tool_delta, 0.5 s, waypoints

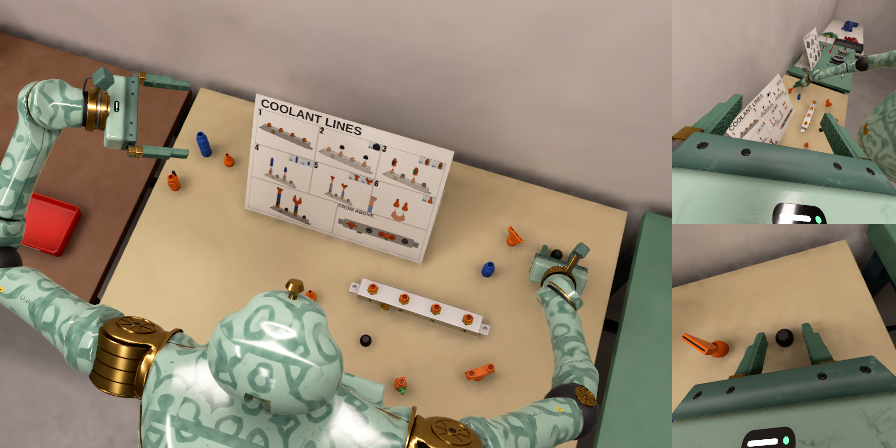R 462 1644 597, 23 68 69, 95 0 -32, 49. L -274 1151 661, 93 35 7, 3 13 -99, 110. Base. Camera 1663, -1 93 38, 100 1 0

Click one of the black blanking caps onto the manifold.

R499499504499500499460 L500500500500500500500
